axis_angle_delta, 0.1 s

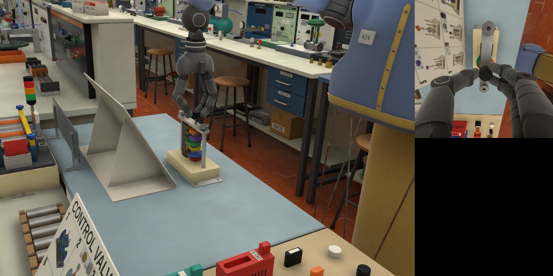R 671 -203 204, -1 0 -100, -100 1 1, 17, tips 0 -20 176, 15 20 178, -15 21 178. Base. Camera 1208 800 567, -47 -80 -37, -87 49 3

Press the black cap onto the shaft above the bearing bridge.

position: 0.0 0.0 -0.4; rotation: -0.48 -0.88 0.04 0.1; gripper: 0.2; thumb: 0.0 2.1 -0.9; index: 0.0 -1.6 -0.7; middle: 0.0 -1.9 -0.8
base: 0.0 0.0 0.0
